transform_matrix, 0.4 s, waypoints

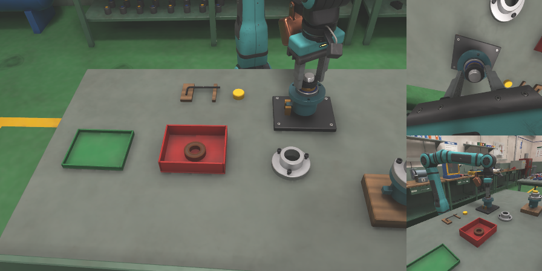R 475 150 117, 0 0 -100, 53 -85 0, 49. Camera 1178 55 662, -67 -16 -73, -16 98 -7
matrix: 0.849 0.529 -0.001 0.475 0.529 -0.849 -0.003 0.150 -0.003 0.002 -1.000 0.117; gripper: 0.049

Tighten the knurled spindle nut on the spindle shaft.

matrix: 0.402 0.916 -0.001 0.476 0.916 -0.402 -0.004 0.150 -0.004 0.001 -1.000 0.117
